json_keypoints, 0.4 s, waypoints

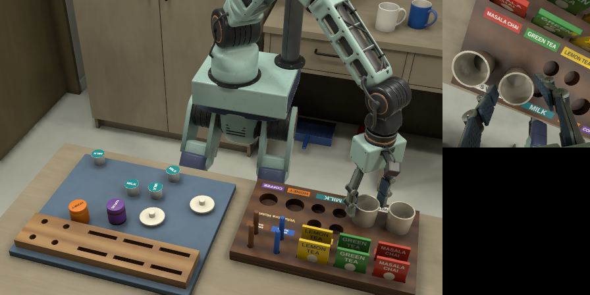R 382 409 81, 1 1 -100, 64 -77 0, 70. Base. Camera 1372 365 965, -76 -23 -61, -29 96 0
{"arm": {"points": [381.4, 407.9, 201.0, 353.4, 443.7, 81.1, 410.8, 374.0, 80.9]}, "base": [0.0, 0.0, 0.000]}

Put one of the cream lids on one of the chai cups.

{"arm": {"points": [392.2, 369.7, 238.6, 364.3, 405.7, 118.8, 421.7, 336.0, 118.5]}}
